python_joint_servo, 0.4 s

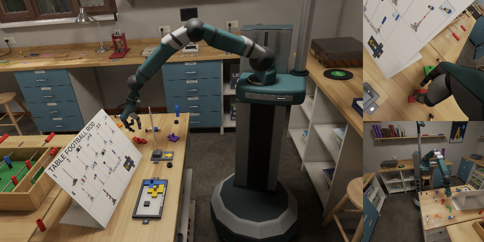R joints 64 55 76 32 4, 347 -560 908, -11 33 -94, 35 -87 -34, 11, tips 15 29 124, 15 65 125, 7 44 74. Torso joints 703. Base. Camera 1312 106 1608, -79 -34 -51, -34 93 -9
arm.servo_j([1.125, 0.966, 1.325, 0.554, 0.075])
arm.gripper.move(0.011)
arm.move_thumb(0.015, 0.029, 0.124)
arm.move_index(0.015, 0.065, 0.125)
arm.move_middle(0.007, 0.044, 0.074)
torso.move(0.703)
base.move(0.000, 0.000, 0.000)

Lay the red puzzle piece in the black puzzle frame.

arm.servo_j([1.169, 1.086, 1.272, 0.470, 0.002])
arm.gripper.move(0.010)
